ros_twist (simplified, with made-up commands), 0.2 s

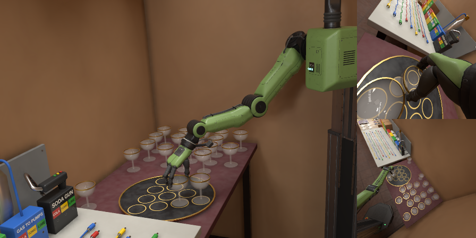R 708 -106 113, 6 -17 -98, 94 35 0, 77, tips 15 1 125, 24 92 125, 6 93 125, -10 43 56. Base. Camera 1142 1239 774, -31 -91 -28, -94 34 -8

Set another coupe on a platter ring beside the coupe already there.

twist: {linear: {x: -0.001, y: 0.004, z: -0.014}, angular: {x: 0.00, y: 0.00, z: 0.00}}
gripper: {position: 0.062}
thumb: {thumb_x: 0.001, thumb_y: -0.010, thumb_z: 0.000}
index: {index_x: 0.000, index_y: 0.005, index_z: 0.001}
middle: {middle_x: 0.003, middle_y: 0.007, middle_z: 0.004}
ring: {ring_x: 0.000, ring_y: 0.000, ring_z: 0.000}
cmd_vel: {linear: {x: 0.000, y: 0.000}, angular: {z: 0.00}}
